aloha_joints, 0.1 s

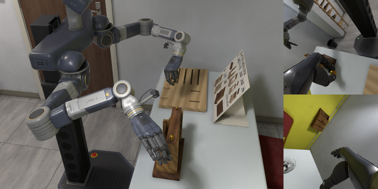R joints 89 92 -73 105 40 -79 65, 473 -540 376, 27 -32 -91, 58 -69 42, 96, tips 15 -12 123, 21 106 124, 4 106 125, -13 107 122, -28 104 102. L joints 43 86 -84 80 122 -81 -95, 480 116 232, 20 -15 -97, 58 81 0, 9, tips 15 -31 125, 24 -55 126, 6 -57 125, -11 -43 56, -22 -42 51. Torso joints 553. Base. Camera 547 -1199 1084, -15 80 -58, 99 16 -3
[0.742, 1.501, -1.474, 1.396, 2.136, -1.419, -1.651, 0.10, 0.015, -0.031, 0.125, 0.024, -0.055, 0.126, 0.006, -0.057, 0.125, -0.011, -0.043, 0.056, -0.022, -0.042, 0.051, 1.546, 1.601, -1.271, 1.836, 0.700, -1.380, 1.133, 1.00, 0.015, -0.012, 0.123, 0.021, 0.106, 0.124, 0.004, 0.106, 0.125, -0.013, 0.107, 0.122, -0.028, 0.104, 0.102, 0.553, 0.000, 0.000, 0.000]

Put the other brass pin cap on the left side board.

[0.613, 1.543, -1.455, 1.362, 2.159, -1.390, -1.581, 0.00, 0.018, -0.047, 0.120, 0.022, -0.046, 0.123, 0.006, -0.050, 0.122, -0.011, -0.044, 0.055, -0.021, -0.041, 0.052, 1.546, 1.604, -1.267, 1.834, 0.705, -1.381, 1.131, 1.00, 0.015, -0.012, 0.123, 0.021, 0.106, 0.124, 0.004, 0.106, 0.125, -0.013, 0.107, 0.122, -0.028, 0.104, 0.102, 0.552, 0.000, 0.000, 0.000]
